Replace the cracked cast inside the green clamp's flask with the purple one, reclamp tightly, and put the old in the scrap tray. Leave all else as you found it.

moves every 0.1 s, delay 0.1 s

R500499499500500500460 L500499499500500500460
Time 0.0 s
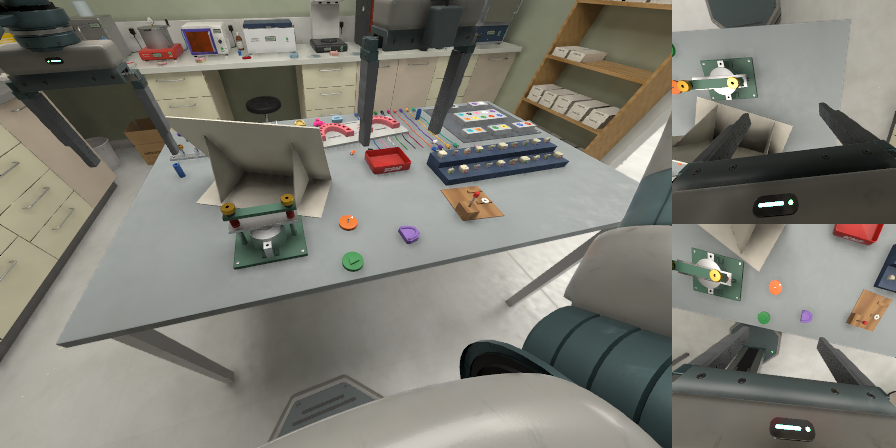C548 R530546342500600500595500531128e611495323 L403558346500600500405500469128e365504271

R500500499500503500460 L501500499500504500460
R500501499500509500460 L503501498500509500460
R499503499500519500460 L506503498500519500460
R499505500500529500460 L510505497500531500467
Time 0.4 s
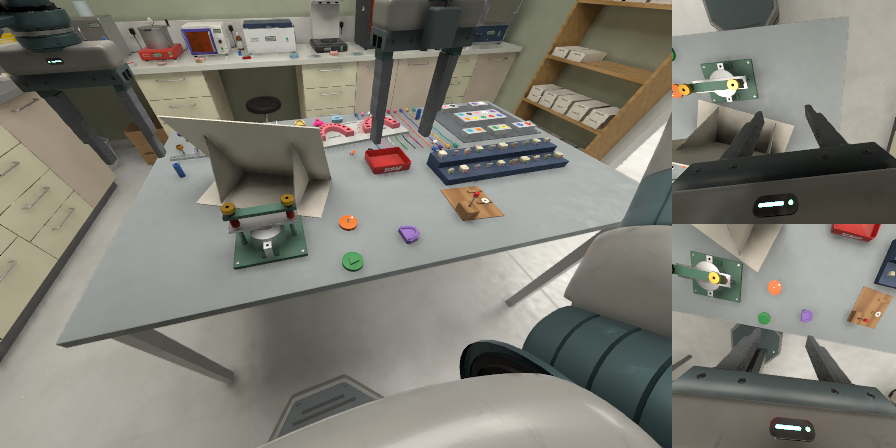C548 R530546342500600500597500526069e611495323 L404559346500600500403500475063e365504271

R499508501500542500500e498492495 L514507497500544500500e500510508
R498510501500553500500e498489493 L518509497500556500500e501512510
R498512501500561500500e497486491 L521510496500565500500e501514511
R498513501500566500500e496486491 L522511496500570500500e501516513
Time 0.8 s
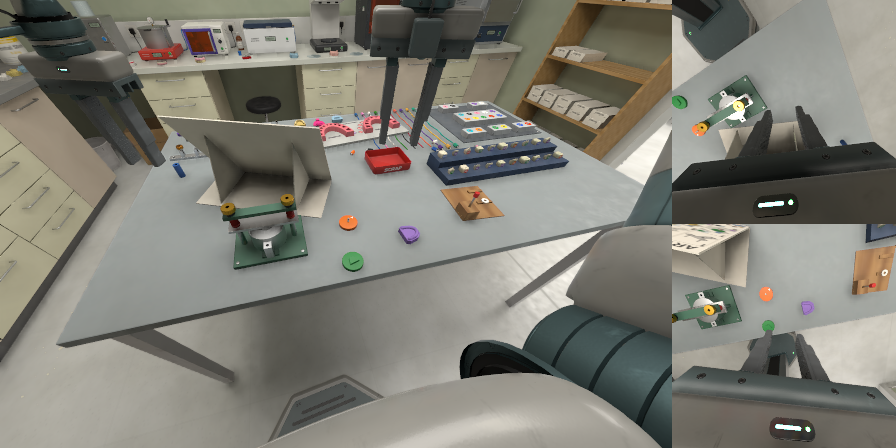C548 R529549343500600500598500480043e611493322 L408561345500600500403500523044e365507273

R498513502501568500500e495486491 L522511496500572500500e502517513
R498513502501569500500e494485491 L523512496500573500500e502517514
R498513502500569500500e493485491 L523512495500573500500e503518514
R498513502500570500500e492484491 L523512495500573500500e504518514
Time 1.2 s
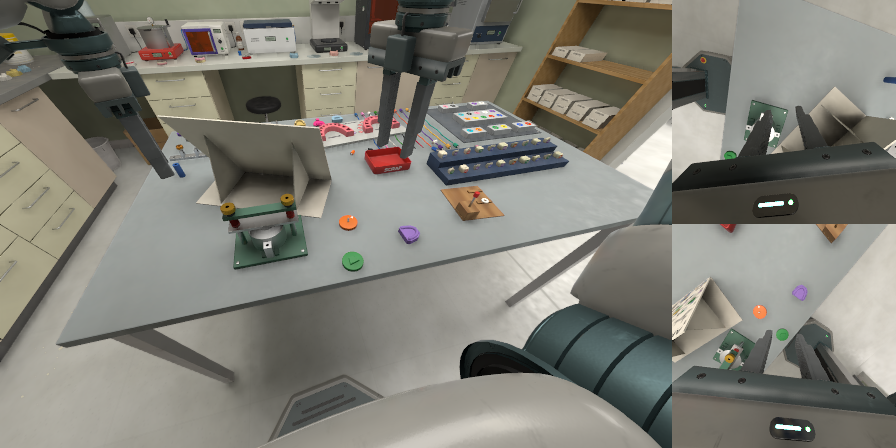C548 R528554344500600500559500419043e610488319 L415565344500600500447500585044e365511276

R498513502500570500500e491483491 L523512495500573500500e504518514
R498513502501570500500e489482491 L523512496500573500500e505518515
R498513502501569500500e491487494 L522512496500573500500e505518515
R498513502501568500500e492493498 L522511496500572500500e506517515
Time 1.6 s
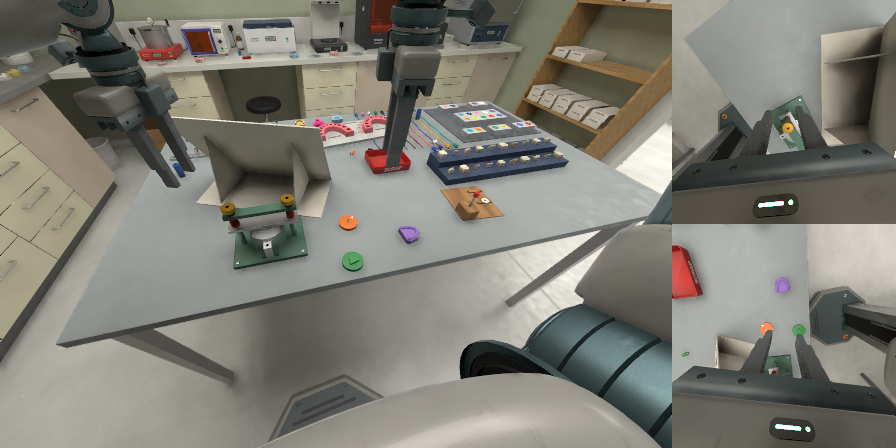C548 R528558345500600500487500401043e607483315 L422569343499600500524500597044e366517280

R498513502500567500500e495500504 L522511496500571500500e507517514
R498513502500566500500e495501505 L522511496500570500500e507517514
R498513502500566500500e496505508 L522511496500570500500e508517514
R498513501500566500500e494501505 L522511496500570500500e508517515
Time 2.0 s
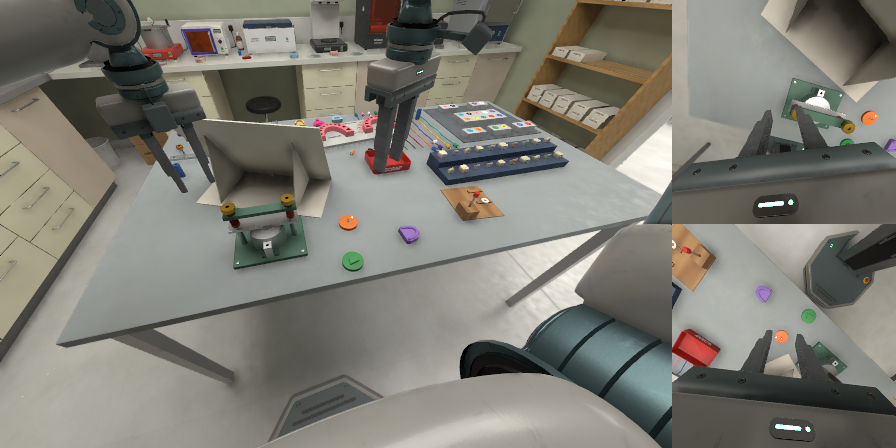C548 R527563346500600500424500435043e605481315 L429573342499600500585500552044e368522285

R498512501500566500500e495503507 L521511496500567500500e509517514
R498512501500567500500e493499504 L519510496500562500500e508516513
R497512502501567500500e494503507 L517509496499554500500e508514512
R497513502501566500500e493501506 L514507497500544500500e507511509
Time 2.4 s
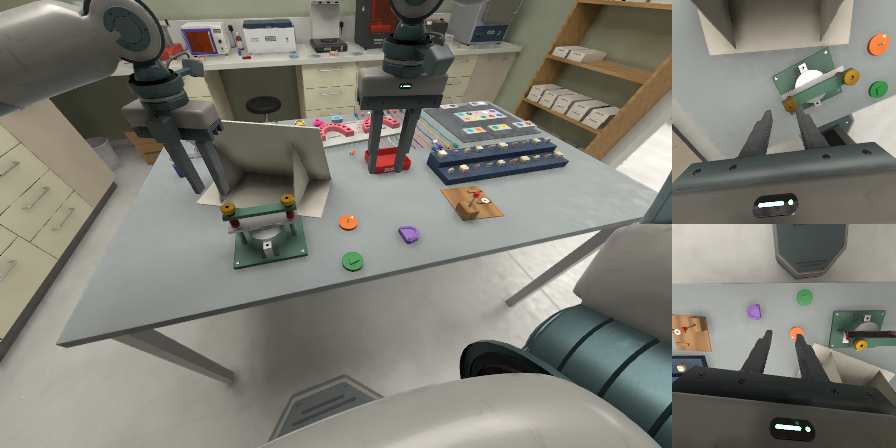C548 R526567347500600499400500502043e604482316 L436577341500600500599501483044e371527289

R497514502500565500500e497509511 L510505497500533500500
R498517501500562500500e501521519 L506502498500520500500
R498520501500557500500e506532525
R499522501500547500500e505532524 L501500499500504499500
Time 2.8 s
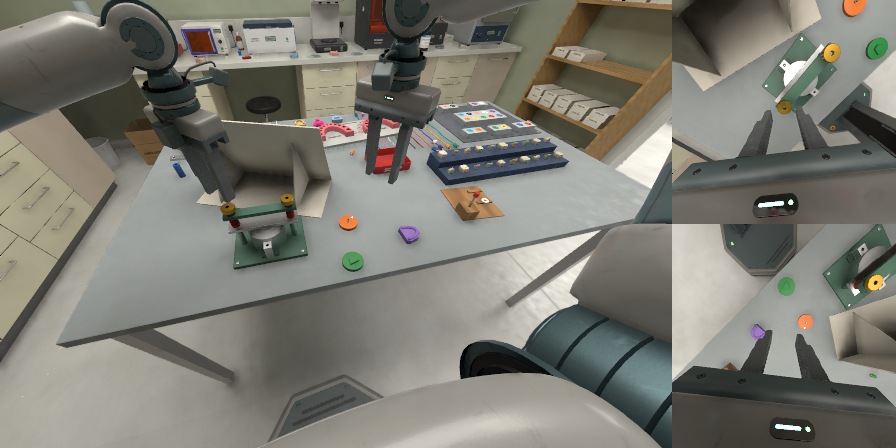C548 R526572347500600500425500566043e604484319 L439578341499600500587501450044e373529291

R499522501500537500500e502523518
R499520500500524500500
R499516498500514500500 L499499498500500500500
R500510498
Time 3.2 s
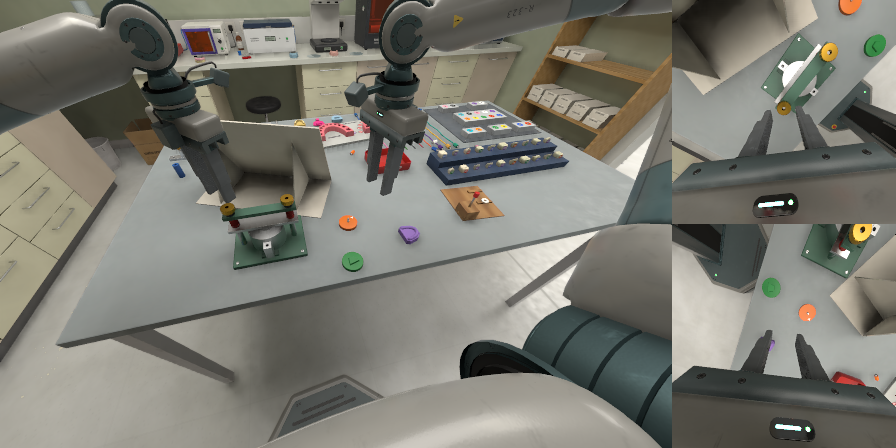C548 R525579348500600500456500590043e605492324 L439579341500600500586500448044e372530291

R500505498
hold
R500500499
hold
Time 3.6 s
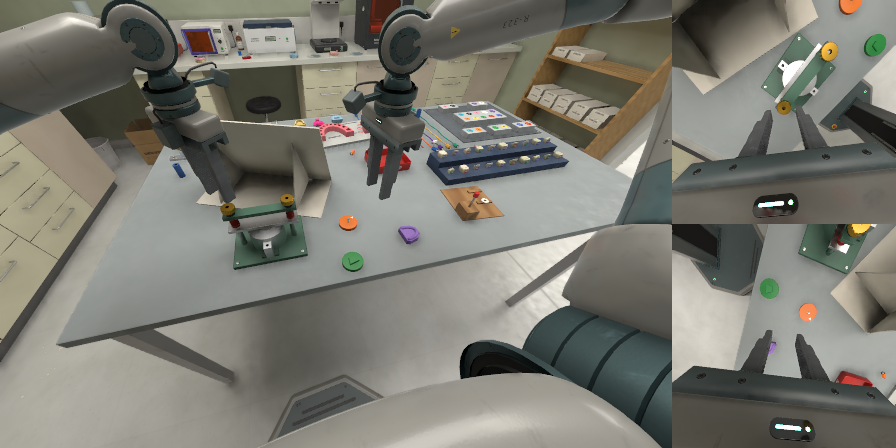C548 R525581348500600500459500591043e605493325 L439579341500600500586500448044e372530291

hold
hold
hold
L500498498
R499498498 L500498497
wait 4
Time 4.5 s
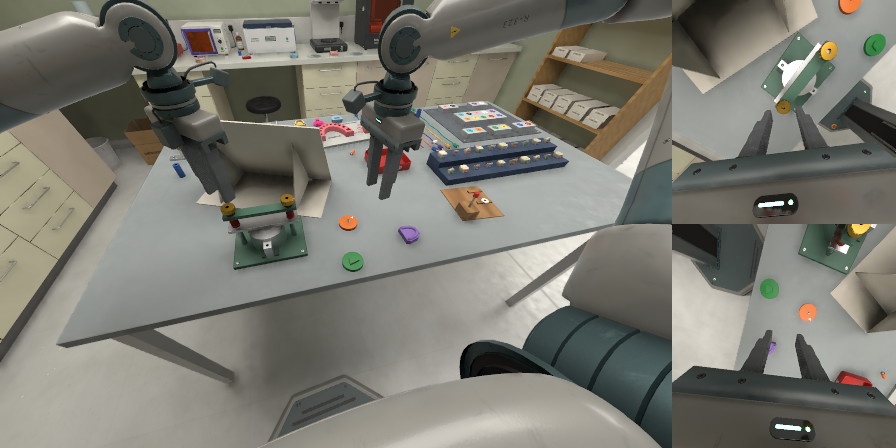C548 R525581348500600500459500591043e605493325 L439578340500600500586500448044e372529291

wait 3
L500503499500503500500
L500508499500507500500
L500516499500513500500
L500522499500517500500
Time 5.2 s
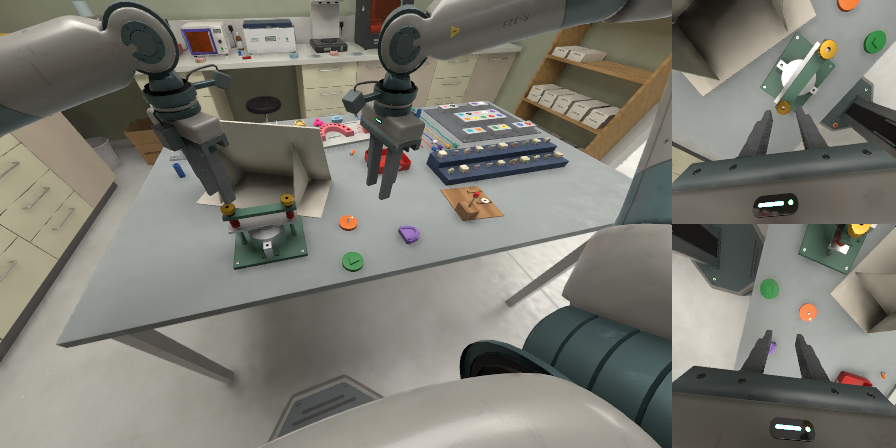C548 R525581348500600500459500591043e605493325 L439580341500600500583500445044e372530291

L499525499500518500500
L499525500500516500500
L499520499500511500500
L500513499
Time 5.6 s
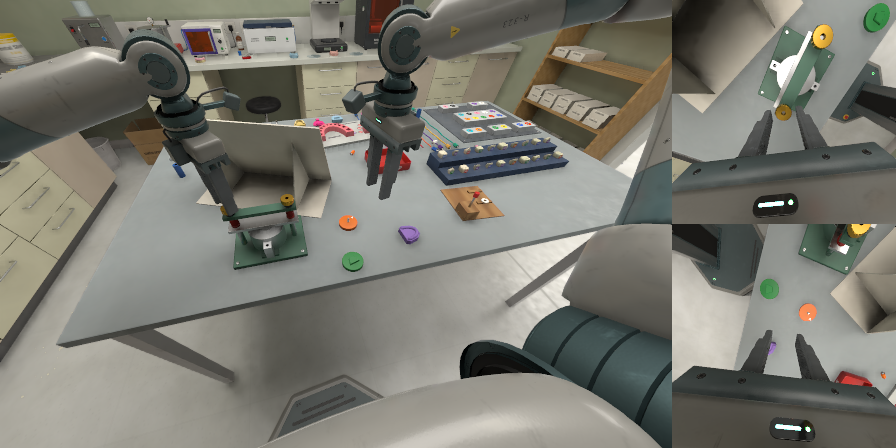C548 R525581348500600500459500591043e605493325 L439587341500600500572500430044e372535292

L500507499500503500500
hold
hold
L500499499500500500479
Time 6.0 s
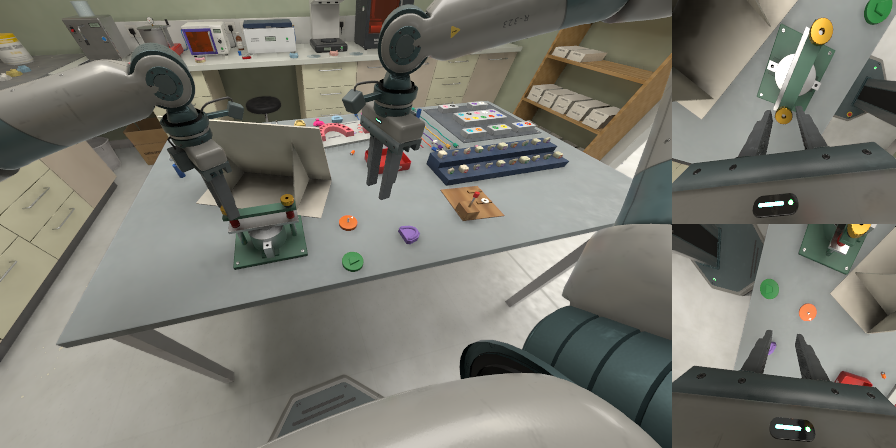C548 R525581348500600500459500591043e605493325 L439590341500600500569500428044e371538292

hold
hold
L500499498
L500499498500496500500e499494498
L500499498500476500500e499483496
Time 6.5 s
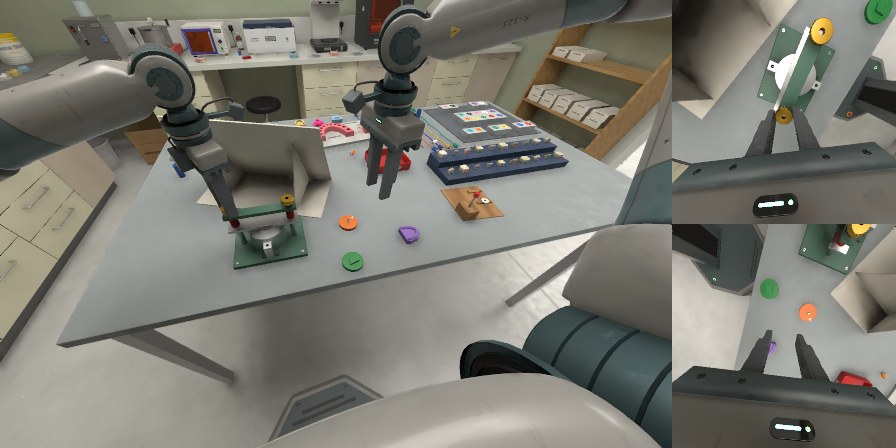C548 R525581348500600500459500591043e605493325 L439590341500600500569500428031e371538292

L500499498500454500500e499474494
L500499498500435500500e500473494
L500499498500427500500
L500499498500423500500
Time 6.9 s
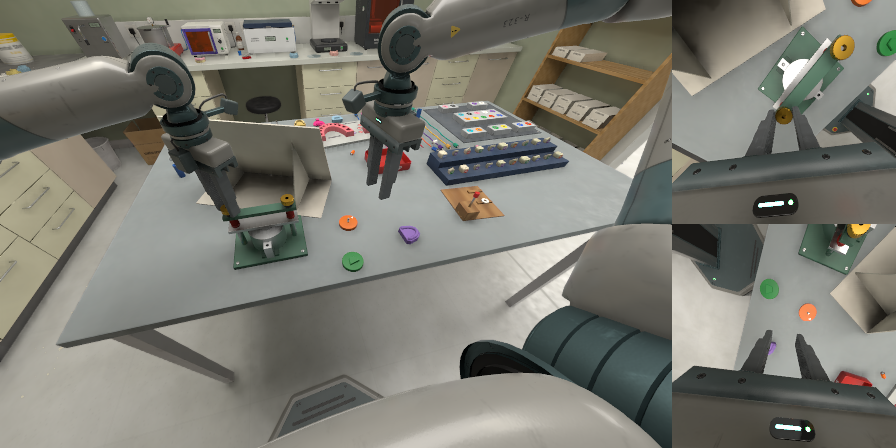C548 R525581348500600500459500591043e605493325 L439590341500600500587500450031e371531290

L500499498500422500500e501487497
L500499498500422500500
L500499498500422500500
L500499498500422500500e502487498
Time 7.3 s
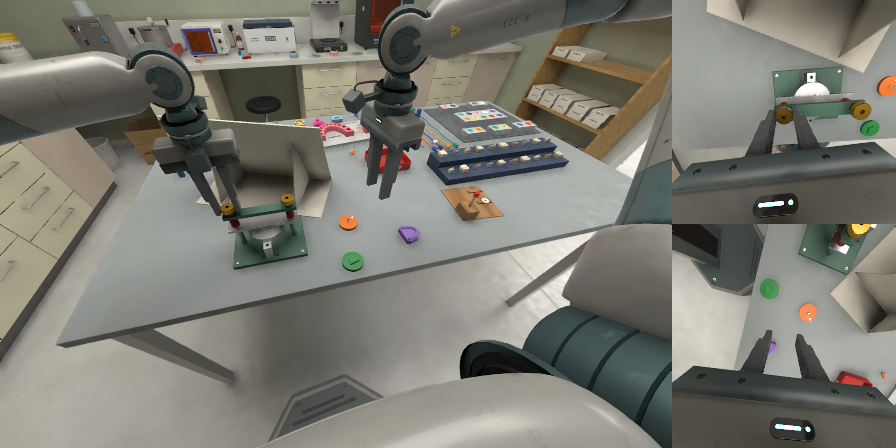C548 R525581348500600500459500591043e605493325 L439590341500600500592500540031e371526289

L500499498500422500500
L500499498500422500500e504485498
L500499498500422500500
L500499498500422500500
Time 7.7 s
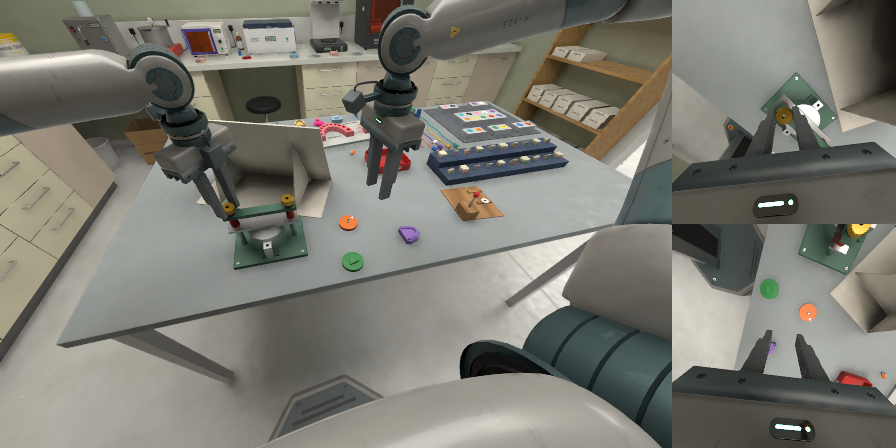C548 R525581348500600500459500591043e605493325 L439590341500600500530500595031e372522288

L500499498500422500500e505484498
L500499499500422500500
L500499499500422500500
L500499499500422500500e506484498
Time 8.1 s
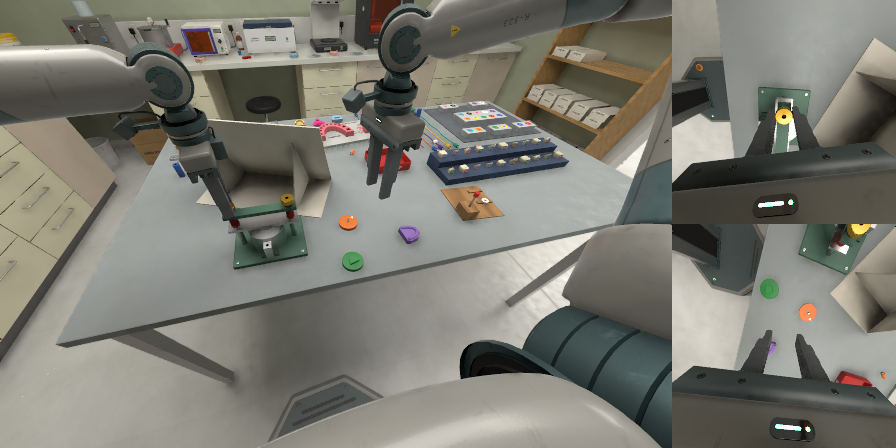C548 R525581348500600500459500591043e605493325 L439590341500600500448500586031e373517287

L500499499500422500500
L500499499500421500500e508481498
L500499499500420500500
L500499499500419500500e509480497
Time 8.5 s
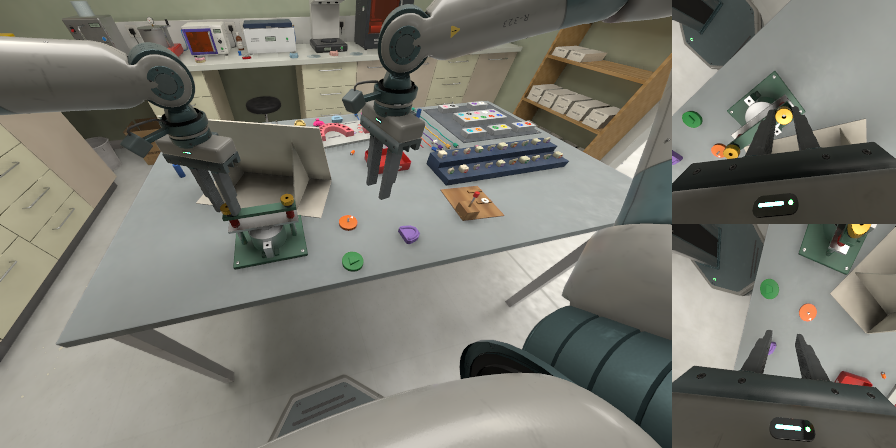C548 R525581348500600500459500591043e605493325 L439590341500600500404500528031e374512286

L500499499500419500500
L500499499500418500500e511479497
L500499499500418500500
L500499499500418500500e513477496
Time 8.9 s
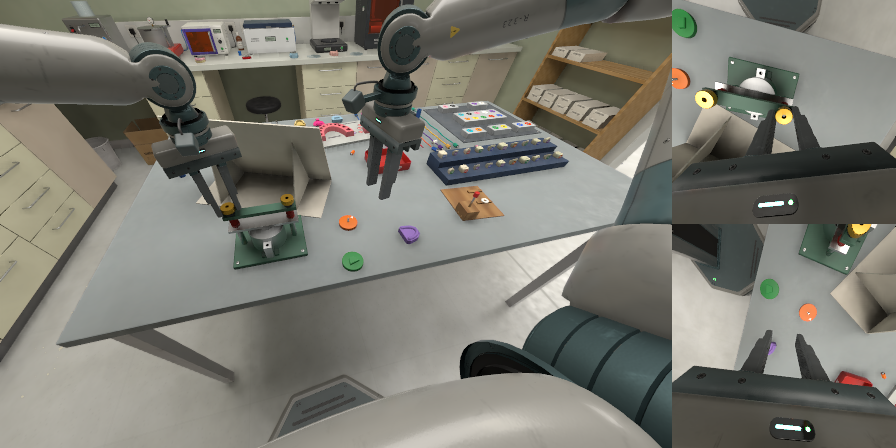C548 R525581348500600500459500591043e605493326 L439590341500600500424500435031e377505285

L500499499500418500500
L500499499500424500500
L500499499500445500500
Le507490499
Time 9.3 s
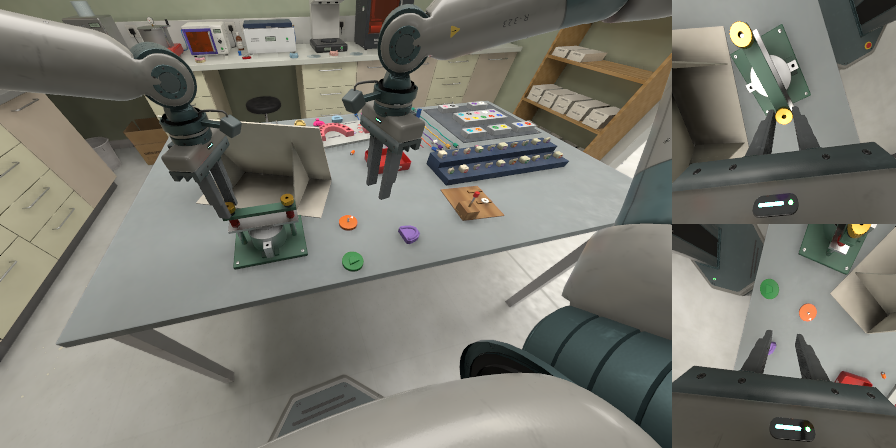C548 R525581348500600500459500591043e605493325 L439590341500600500502500400031e381498283

hold
hold
hold
hold
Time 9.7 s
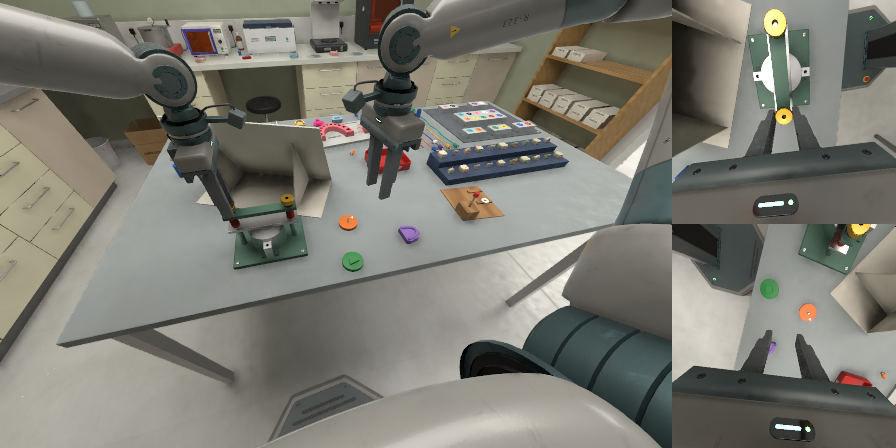C548 R525581348500600500459500591043e605493325 L439590341500600500528500404031e383495283

L500499498500524500510
L500499498500549500509
L499499498500570500500e486525506
L499500499500578500500
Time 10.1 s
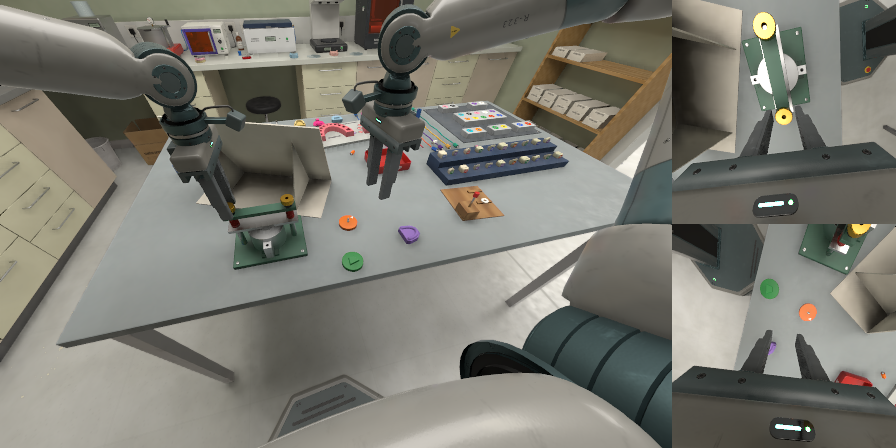C548 R525581348500600500459500591043e605493325 L439590341500600500509500400040e381497283

L499499499500581500500e489524506
L499499499500581500500
L500499499500581500500e491522506
L500499499500580500500
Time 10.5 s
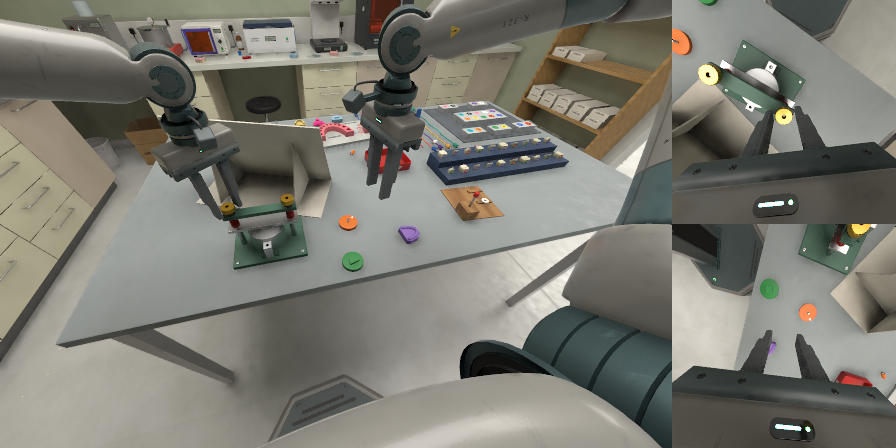C548 R525581348500600500459500591043e605493325 L439590341500600500430500428040e377504284

L500499499500579500500
L499500499500578500500e494521505
L500500499500578500500
L500499499500578500500e496517504
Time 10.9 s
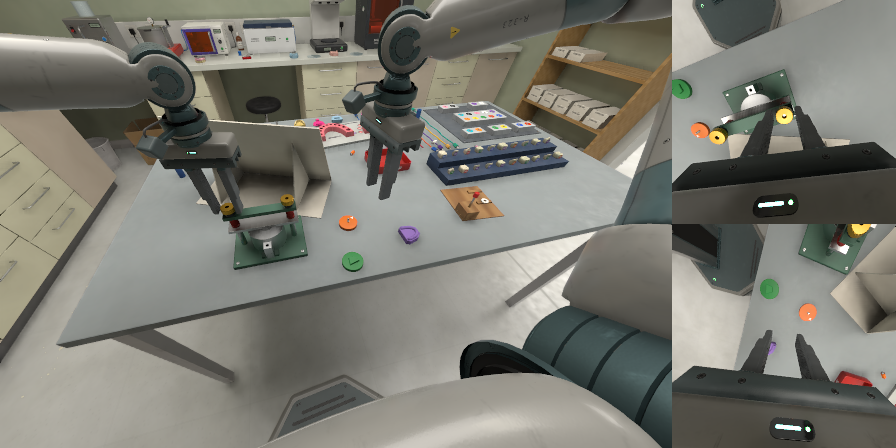C548 R525581348500600500459500591043e605493325 L439590341500600500400500507040e374512286

L500499498500578500500
L500499499500578500500
L500500499500578500500e497517505
L499500499501578500500
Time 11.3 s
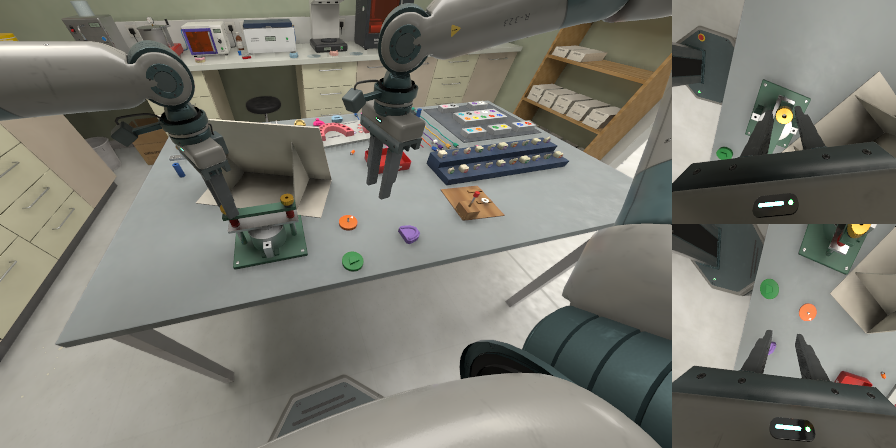C548 R525581348500600500459500591043e605493325 L439589341500600500440500580040e373517287

L499499499501578500500
L500499498500578500500e498515504
L500499499500578500500
L500499499500578500500e499513504
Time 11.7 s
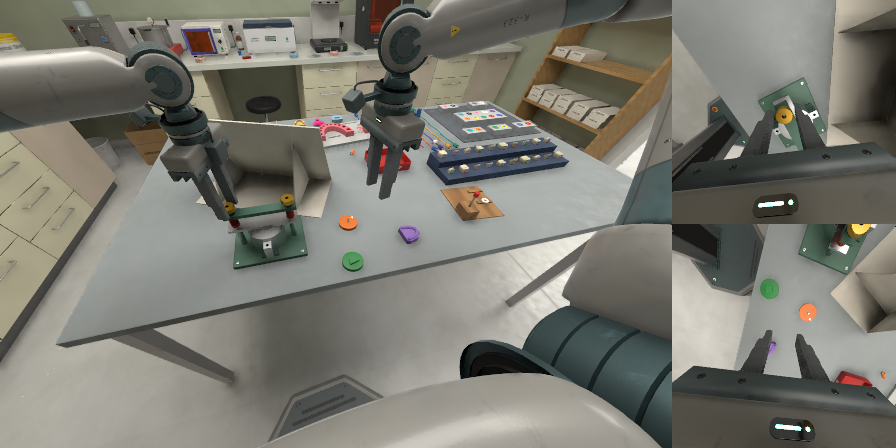C548 R525581348500600500459500591043e605493325 L439590341500600500520500598040e372522288

L500500499500579500500
L499500499500578500500
L499499499500578500500e499513503
L500499499500578500500
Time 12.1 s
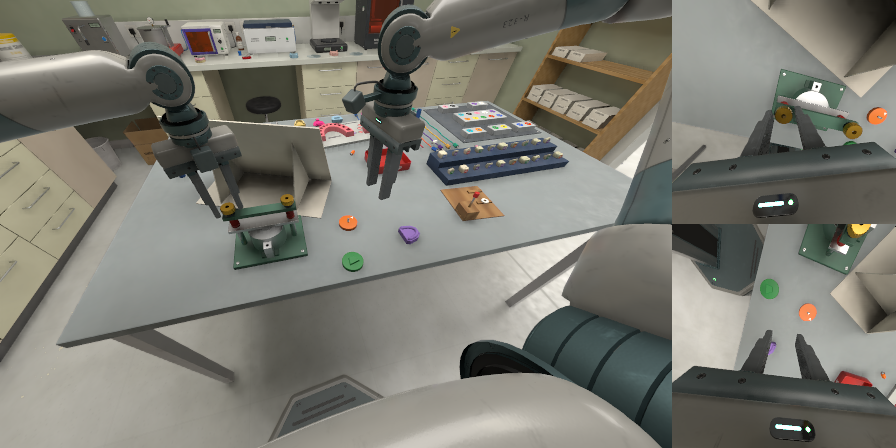C548 R525581348500600500459500591043e605493325 L439590341500600500587500549040e371526289

L500499498501568500500
L500500498500527500500e500504501
L500499499500481500482
L500499499500446500500
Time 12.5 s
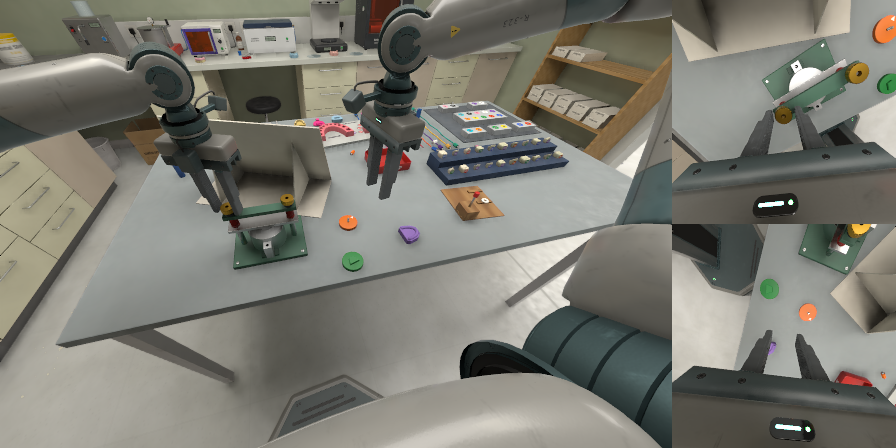C548 R525581348500600500459500591043e605493325 L439590341500600500598500480040e371530290

L500498499500430500500e501489498
L500498499501424500500
L500498499501422500500
L500498499500422500500e503486498
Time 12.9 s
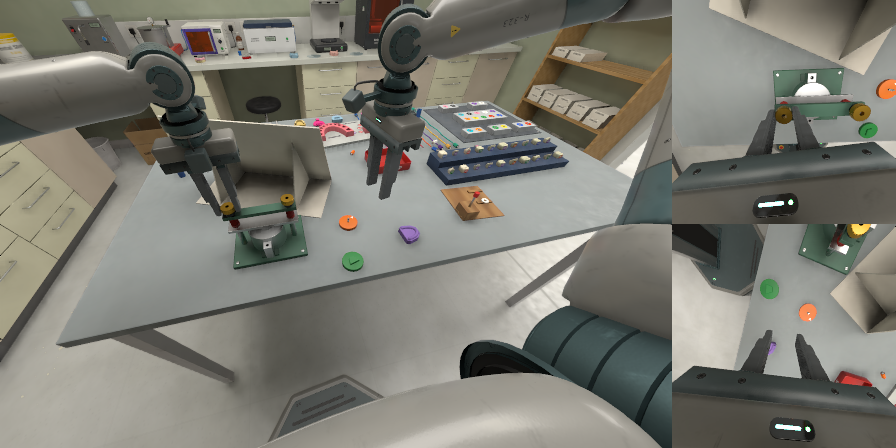C548 R525581348500600500459500591043e605493325 L439590341500600500590500543031e371526289

L500498499500422500500
L500498499500422500500
L499498499500422500500e503485497
L499498499500422500500
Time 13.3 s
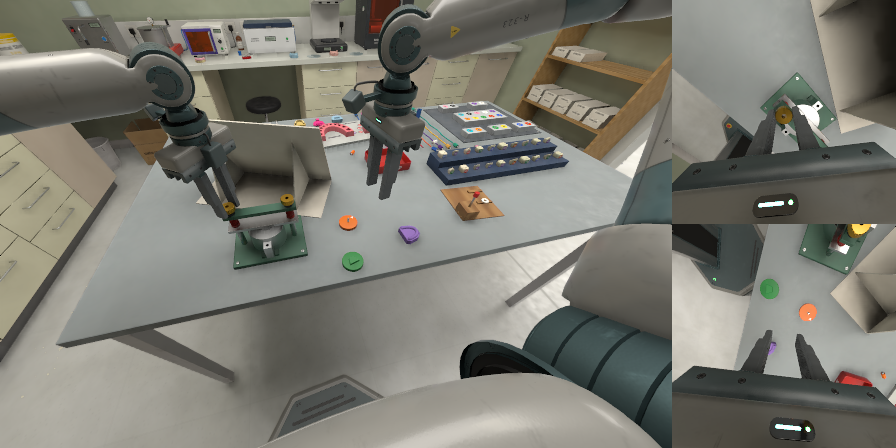C548 R525581348500600500459500591043e605493325 L439590341500600500527500596031e372522288

L499498499500422500500
L499498498500421500500e505485498
L499498498500421500500
L500498498500421500500e506482497
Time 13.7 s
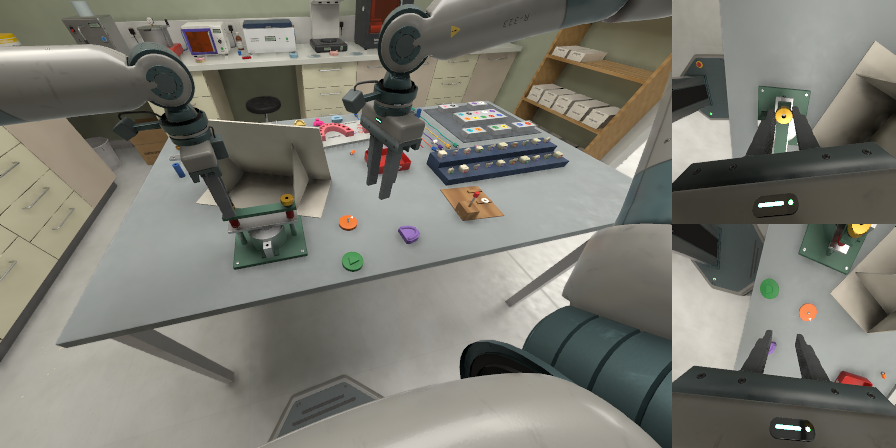C548 R525581348500600500459500591043e605493325 L439590341500600500445500584031e373517287

L500498498500422500500
L500498498500422500500e507481497
L500498498500422500500
L500498498500421500500e509480497
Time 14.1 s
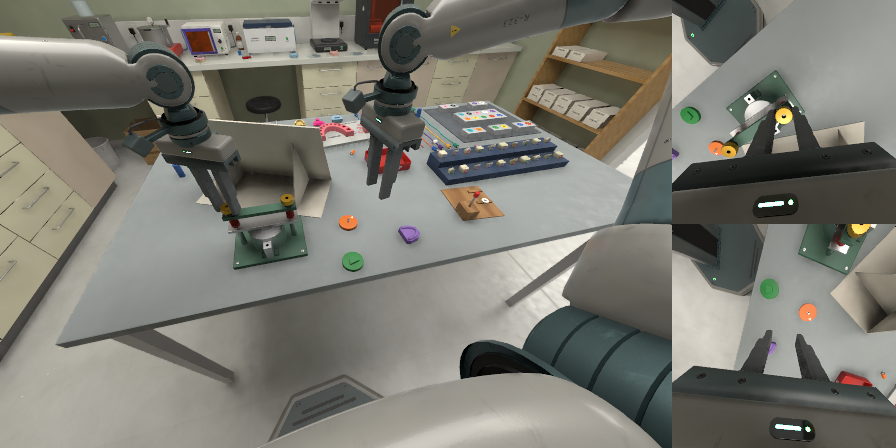C548 R525581348500600500459500591043e605493325 L439590341500600500401500514031e374512286

L500498498500420500500
L500498498500419500500e511479497
L500498498500419500500
L500498498500418500500e513477497
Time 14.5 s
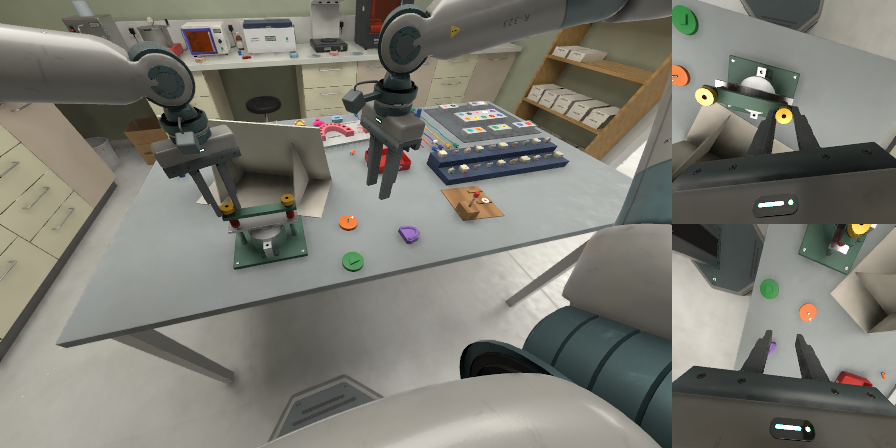C548 R525581348500600500459500591043e605493325 L439590341500600500426500433031e377505284

L500498498500418500500
L501498498500425500500e515477497
L501498498500448500500
L501498498500471500500
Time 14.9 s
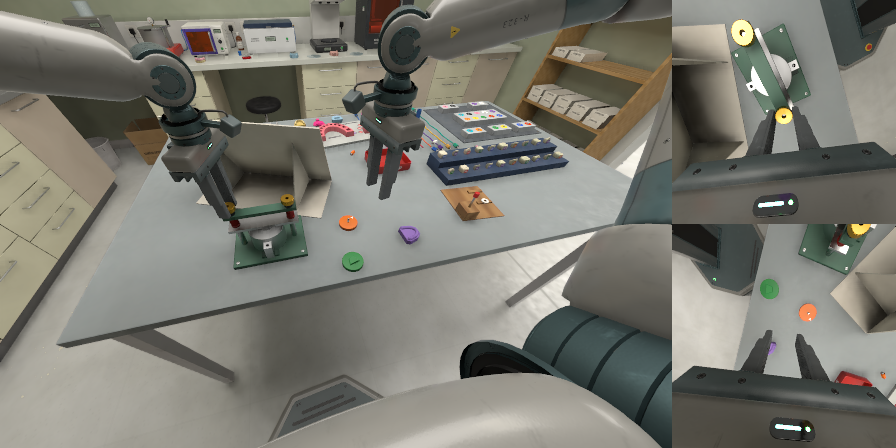C548 R525581348500600500459500591043e605493325 L439590341500600500504500400031e381498283

hold
hold
hold
hold
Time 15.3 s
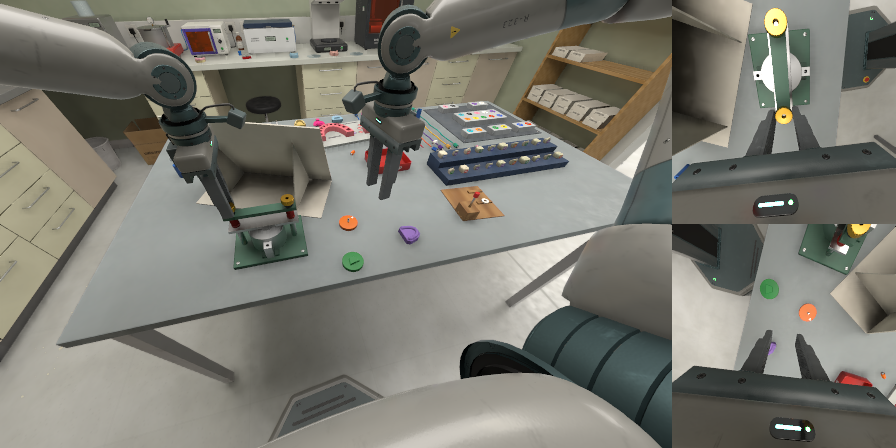C548 R525581348500600500459500591043e605493325 L439590341500600500529500404031e382495282

L501498499500526500510
L501498499500551500509e491518505
L500499499500571500500
L499500499500578500500e487525506
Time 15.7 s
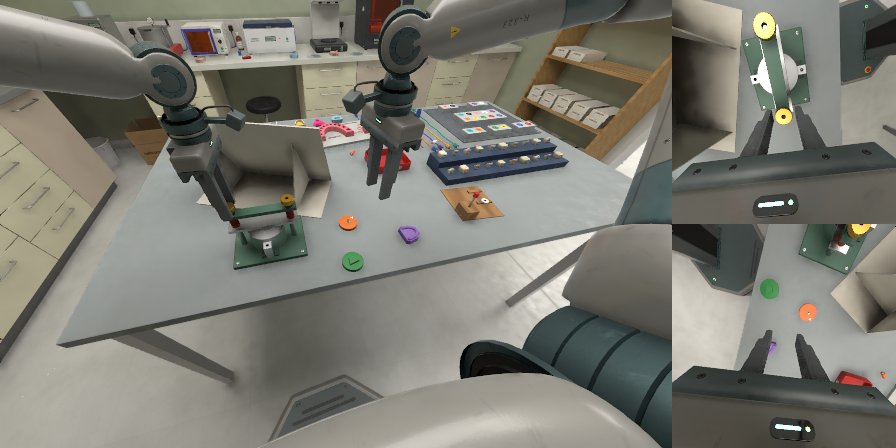C548 R525581348500600500459500591043e605493325 L439589341500600500509500400040e381497283

L499500499500580500500
L499500499500581500500e489524506
L499500499500581500500
L499499499500580500500
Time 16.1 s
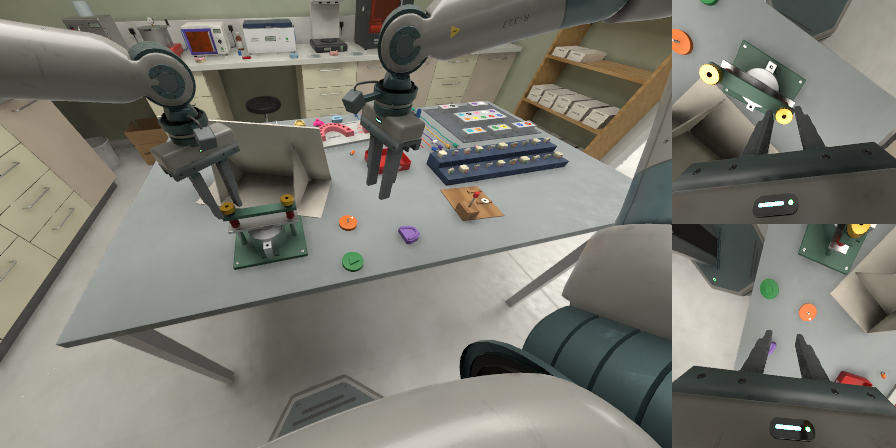C548 R525581348500600500459500591043e605493325 L439590341500600500430500428040e377505284

L499499499500579500500e493521505
L499499499500578500500
L500499498500578500500
L501499498500578500500e496518505
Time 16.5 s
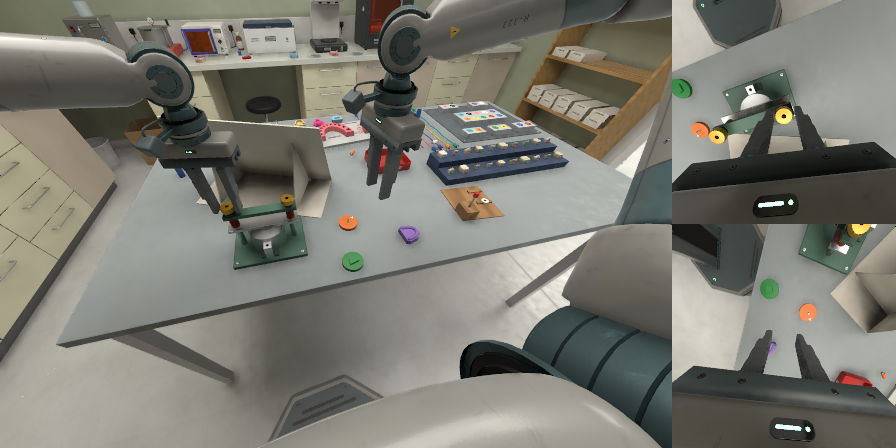C548 R525581348500600500459500591043e605493325 L439590341500600500400500507040e374512286

L500500498500578500500
L500500499501578500500
L500499499501578500500e498516505
L499499499501578500500
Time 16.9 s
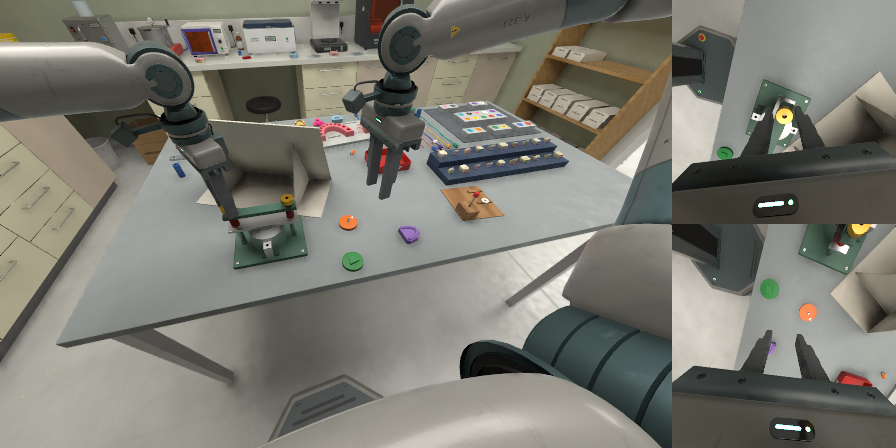C548 R525581348500600500459500591043e605493325 L439589341500600500439501580040e373517287

L499499499500578501500
L500499499500578501500e499515505
L500499499500578500500
L500499499500579500500e499514504
